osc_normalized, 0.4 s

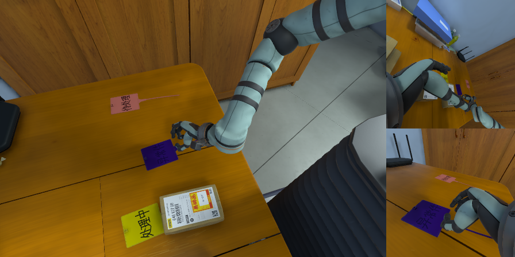R 496 -334 34, 64 3 -77, 9 -100 4, 10, tips 14 23 90, 15 56 91, 5 36 63. L 486 133 271, -15 -99 1, -90 14 40, 81, tips 13 10 103, 18 -89 104, 3 -89 105. Camera 529 -13 605, -15 -52 -84, -96 29 0

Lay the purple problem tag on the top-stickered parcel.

[-0.116, 0.012, -0.006, 0.008, 0.013, 0.003, 0.75, 0.000, 0.000, 0.000, 0.000, 0.000, 0.000, 0.000, 0.000, 0.000, 0.000, 0.000, 0.000, 0.000, 0.000, 0.000, -1.00, 0.000, 0.000, 0.000, 0.000, 0.000, 0.000, 0.000, 0.000, 0.000]
